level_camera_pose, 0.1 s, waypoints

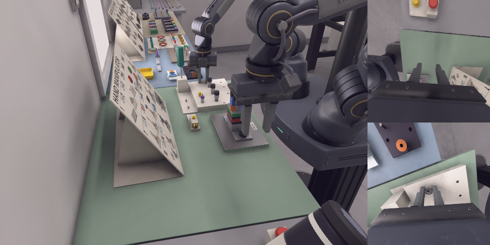R 63 504 1062, 0 100 0, 99 0 -11, 20. L 141 339 473, 0 100 0, -99 0 -15, 36. Base. Camera 1323, -2 56 83, 100 4 0
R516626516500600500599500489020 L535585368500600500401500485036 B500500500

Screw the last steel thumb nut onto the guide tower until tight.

R516620515500600500599500489000 L535585368500600500401500486036 B501500500
